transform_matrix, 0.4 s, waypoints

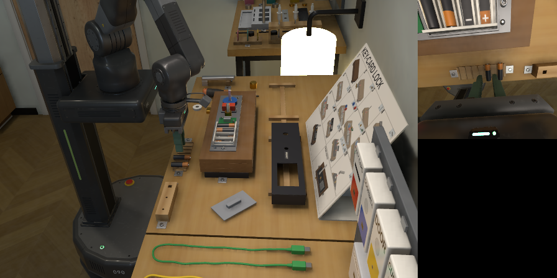R 335 -327 56, 0 0 -100, 0 -100 0, 22. Camera 584 -1263 721, -14 81 -56, 99 12 -8
matrix: 1.000 0.004 -0.002 0.335 0.004 -1.000 -0.001 -0.327 -0.002 0.001 -1.000 0.056; gripper: 0.022

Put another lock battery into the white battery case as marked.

matrix: 1.000 0.004 -0.001 0.336 0.004 -1.000 -0.001 -0.329 -0.001 0.001 -1.000 0.022
